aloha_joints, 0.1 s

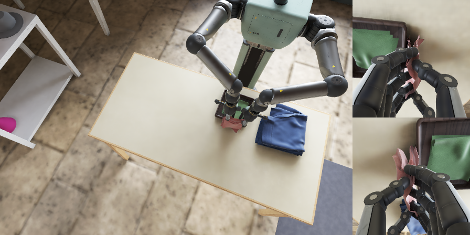R joints 97 17 -110 93 -65 6 -14, 535 -28 131, 2 11 -99, -100 -1 -3, 1, tips 0 -11 144, 23 -2 144, 0 8 147, -23 -3 145. L joints 97 23 -109 97 -66 5 -15, 533 62 131, 3 -12 -99, 100 2 2, 0, tips 0 10 144, 23 2 144, 0 -8 147, -23 2 145. Torso joints 817. Base. Camera 1143 -73 1443, -33 -18 -93, -39 92 -3
[1.687, 0.404, -1.901, 1.687, -1.148, 0.080, -0.266, 0.00, 0.000, 0.010, 0.144, 0.023, 0.002, 0.144, 0.000, -0.008, 0.147, -0.023, 0.002, 0.145, 1.700, 0.298, -1.920, 1.625, -1.136, 0.105, -0.252, 0.01, 0.000, -0.011, 0.144, 0.023, -0.002, 0.144, 0.000, 0.008, 0.147, -0.023, -0.003, 0.145, 0.817, 0.000, 0.000, 0.000]

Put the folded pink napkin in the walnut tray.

[1.683, 0.418, -1.898, 1.750, -1.151, 0.037, -0.225, 0.00, 0.000, 0.001, 0.139, 0.023, 0.002, 0.144, 0.000, -0.002, 0.145, -0.023, 0.005, 0.144, 1.695, 0.315, -1.916, 1.687, -1.135, 0.065, -0.214, 0.00, 0.000, -0.003, 0.140, 0.023, -0.002, 0.144, 0.000, 0.000, 0.144, -0.023, -0.006, 0.144, 0.817, 0.000, 0.000, 0.000]
